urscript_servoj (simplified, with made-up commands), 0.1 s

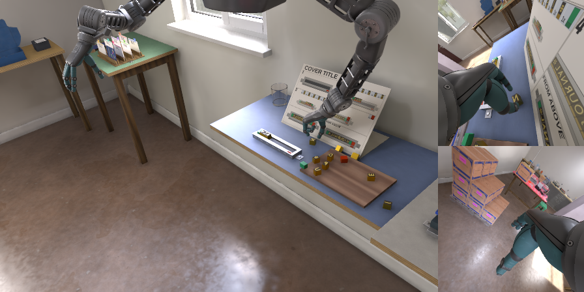R joints 37 46 -37 108 36 -78 39, 583 -254 430, 0 0 -100, 100 0 0, 96, tips 15 -12 123, 21 106 124, 4 106 125, -13 107 122. L joints -9 66 -92 93 -122 -19 126, -50 293 37, 0 0 -100, -19 98 0, 19, tips 15 -23 124, 15 -71 125, 6 -43 74, -10 -40 66. Torso joints 667. Base. Camera 1063 957 891, -54 -63 -56, -68 72 -14
right: servoj([0.6510, 0.8109, -0.6532, 1.8864, 0.6316, -1.3690, 0.6887])
right: rq_move(0)
right: set_thumb([0.015, -0.012, 0.123])
right: set_index([0.021, 0.106, 0.124])
right: set_middle([0.004, 0.106, 0.125])
right: set_ring([-0.013, 0.107, 0.122])
left: servoj([-0.1626, 1.1496, -1.6124, 1.6250, -2.1269, -0.3339, 2.1927])
left: rq_move(204)
left: set_thumb([0.015, -0.023, 0.124])
left: set_index([0.015, -0.071, 0.125])
left: set_middle([0.006, -0.043, 0.074])
left: set_ring([-0.010, -0.040, 0.066])
set_torso([0.667])
set_base([0.000, 0.000, 0.0000])

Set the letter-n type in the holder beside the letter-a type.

left: servoj([-0.1600, 1.1432, -1.6129, 1.6178, -2.1257, -0.3332, 2.1962])
left: rq_move(205)
left: set_index([0.015, -0.070, 0.125])
left: set_middle([0.006, -0.044, 0.074])
